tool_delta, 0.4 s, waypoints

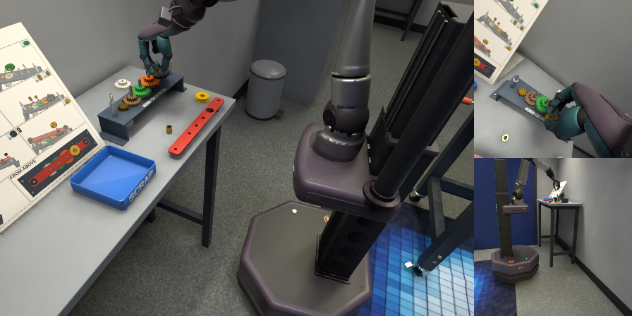R -157 385 712, 0 100 0, -92 -1 39, 7, tips 16 34 124, 24 57 125, 7 56 125, -10 41 58, -22 41 53. Base. Camera 1357, 7 68 73, 99 -10 0

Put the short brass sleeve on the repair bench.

R499449571501500500493t500509498i499496499m500496498r500501499l500501499 B500500500
